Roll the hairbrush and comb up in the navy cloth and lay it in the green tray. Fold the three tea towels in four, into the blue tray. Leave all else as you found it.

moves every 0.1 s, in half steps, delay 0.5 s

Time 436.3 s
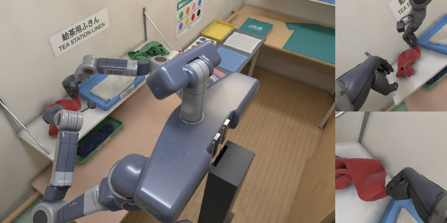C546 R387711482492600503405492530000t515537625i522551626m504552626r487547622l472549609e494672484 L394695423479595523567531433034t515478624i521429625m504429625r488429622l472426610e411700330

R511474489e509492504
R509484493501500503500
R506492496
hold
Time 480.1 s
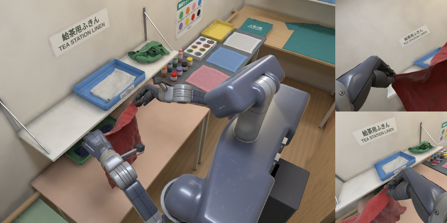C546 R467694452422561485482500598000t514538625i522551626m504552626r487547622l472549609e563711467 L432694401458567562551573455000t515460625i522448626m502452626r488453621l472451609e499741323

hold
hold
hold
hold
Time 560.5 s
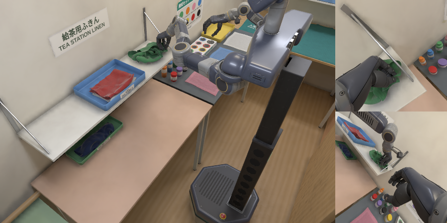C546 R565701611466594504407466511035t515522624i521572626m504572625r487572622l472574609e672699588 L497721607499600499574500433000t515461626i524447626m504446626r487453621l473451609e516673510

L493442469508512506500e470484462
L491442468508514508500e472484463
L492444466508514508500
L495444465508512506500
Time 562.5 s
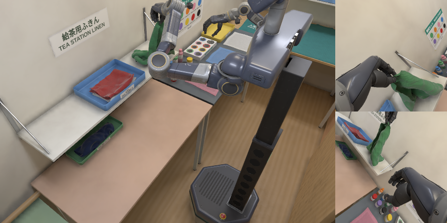C546 R565701611466594504407466511035t515522624i521572626m504572625r487572622l472574609e672699588 L491660574478591534535541416000t515461626i524446626m504446626r487454621l473451609e491659466

L511462448508510512500
L511468453508510512500
L509472456506508511500
L507480466506506507500
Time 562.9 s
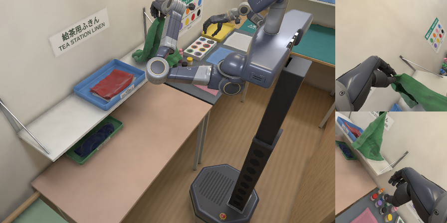C546 R565701611466594504407466511035t515522624i521572626m504572625r487572622l472574609e672699588 L492650564472586543525549417000t515461626i524446626m504446626r487454621l473451609e490658455

L505486476505504504500
L503492486
hold
hold
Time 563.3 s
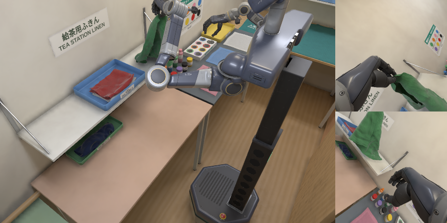C546 R565701611466594504407466511035t515522624i521572626m504572625r487572622l472574609e672699588 L493643554467581550514556418000t515460626i524446626m504446626r487454621l473451609e491660446

hold
hold
hold
L503500499
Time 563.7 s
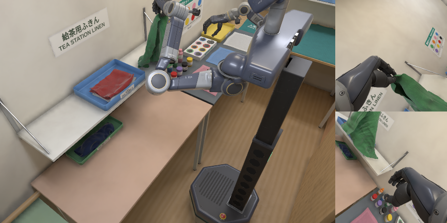C546 R565701611466594504407466511035t515522624i521572626m504572625r487572622l472574609e672699588 L494641551467579552512558419000t515460626i524446626m504446626r487454621l473451609e491661443

hold
hold
hold
hold
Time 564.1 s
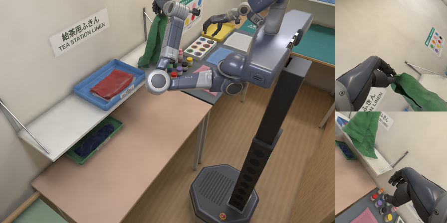C546 R565701611466594504407466511035t515522624i521572626m504572625r487572622l472574609e672699588 L494641551467579552512558419000t515460626i524446626m504446626r487454621l473451609e491661444

hold
hold
hold
hold
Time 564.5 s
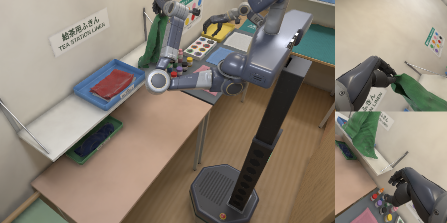C546 R565701611466594504407466511035t515522624i521572626m504572625r487572622l472574609e672699588 L494641551467579552512558419000t515460626i524446626m504446626r487454621l473451609e491661444

hold
hold
hold
hold
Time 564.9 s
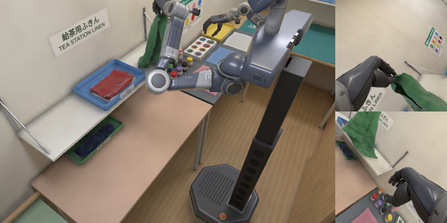C546 R565701611466594504407466511035t515522624i521572626m504572625r487572622l472574609e672699588 L494641551467579552512558419000t515460626i524446626m504446626r487454621l473451609e491661444

hold
hold
hold
hold
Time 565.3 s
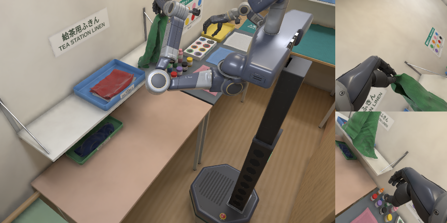C546 R565701611466594504407466511035t515522624i521572626m504572625r487572622l472574609e672699588 L494641551467579552512558419000t515460626i524446626m504446626r487454621l473451609e491661444

hold
hold
hold
hold
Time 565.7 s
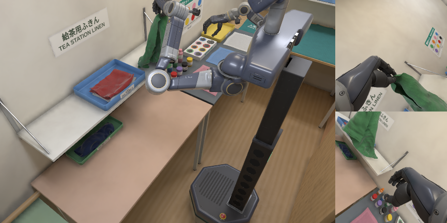C546 R565701611466594504407466511035t515522624i521572626m504572625r487572622l472574609e672699588 L494641551467579552512558419000t515460626i524446626m504446626r487454621l473451609e491661444

hold
hold
hold
hold
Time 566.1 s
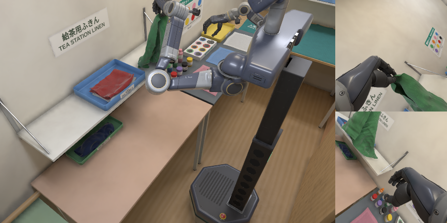C546 R565701611466594504407466511035t515522624i521572626m504572625r487572622l472574609e672699588 L494641551467579552512558419000t515460626i524446626m504446626r487454621l473451609e491661444

hold
hold
hold
hold
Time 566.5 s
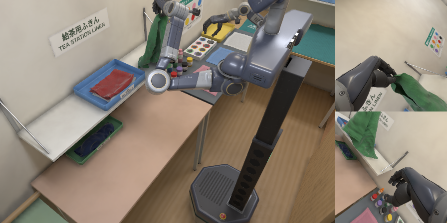C546 R565701611466594504407466511035t515522624i521572626m504572625r487572622l472574609e672699588 L494641551467579552512558419000t515460626i524446626m504446626r487454621l473451609e491661444

hold
hold
hold
hold
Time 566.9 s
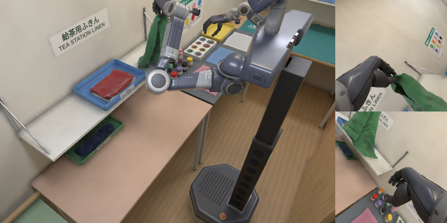C546 R565701611466594504407466511035t515522624i521572626m504572625r487572622l472574609e672699588 L494641551467579552512558419000t515460626i524446626m504446626r487454621l473451609e491661444

hold
hold
hold
hold
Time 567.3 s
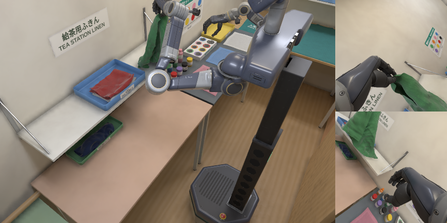C546 R565701611466594504407466511035t515522624i521572626m504572625r487572622l472574609e672699588 L494641551467579552512558419000t515460626i524446626m504446626r487454621l473451609e491661444

hold
hold
hold
hold
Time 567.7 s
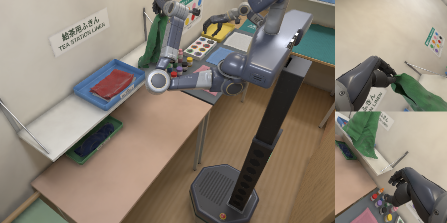C546 R565701611466594504407466511035t515522624i521572626m504572625r487572622l472574609e672699588 L494641551467579552512558419000t515460626i524446626m504446626r487454621l473451609e491661444

hold
hold
hold
hold
